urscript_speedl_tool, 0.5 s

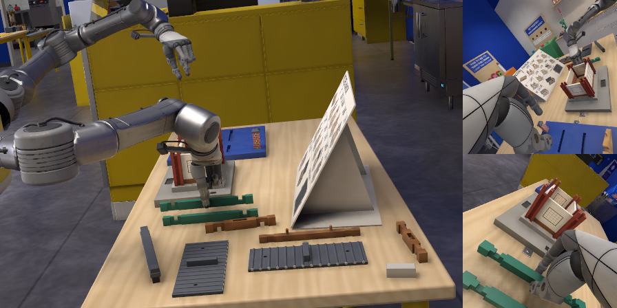R -115 517 1451, -1 100 0, 5 0 100, 3, tips 16 35 134, 17 60 135, 7 47 79, -11 44 71. L -185 296 2018, 17 96 -23, -58 28 77, 22, tips 14 -24 134, 17 -78 135, 7 -47 80, -11 -43 71. Base. Camera 536, -3 27 96, 99 11 0

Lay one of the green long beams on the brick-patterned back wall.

speedl(in_tool([0.001, -0.001, -0.016, 0.00, 0.00, 0.00]), a=5) # right
rq_move(255) # right
set_thumb([0.004, 0.029, -0.016]) # right
set_index([0.007, -0.026, -0.016]) # right
set_middle([0.000, 0.000, -0.009]) # right
set_ring([0.000, 0.000, -0.007]) # right
speedl(in_tool([0.000, 0.000, 0.000, 0.00, 0.00, 0.00]), a=5) # left
rq_move(201) # left
set_thumb([0.000, 0.000, 0.000]) # left
set_index([0.000, 0.000, 0.000]) # left
set_middle([0.000, 0.000, 0.000]) # left
set_ring([0.000, 0.000, 0.000]) # left
set_base([0.000, 0.000, 0.000])
